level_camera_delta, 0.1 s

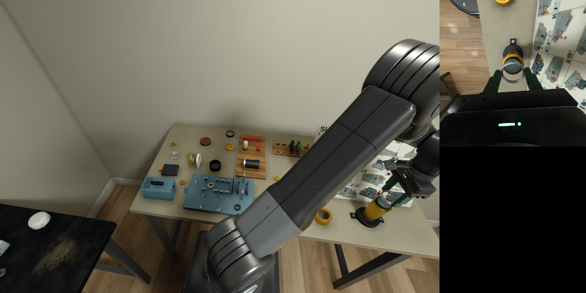R 577 587 357, 0 100 -1, 7 1 100, 52. Base. Camera 751, 0 70 71, 100 0 0

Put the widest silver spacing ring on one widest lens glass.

R500512499500500500490 B500500500
